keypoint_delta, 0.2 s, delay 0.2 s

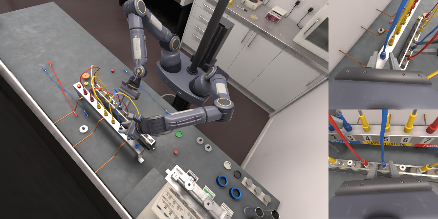R -90 837 522, -38 70 -60, -84 1 54, 32. L -64 779 359, -68 70 21, 29 -1 96, 32. Base. Camera 956, 16 84 53, 98 -18 0

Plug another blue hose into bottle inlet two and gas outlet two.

R502496505501501500501501500 L504496498501501501501501501 B500500500
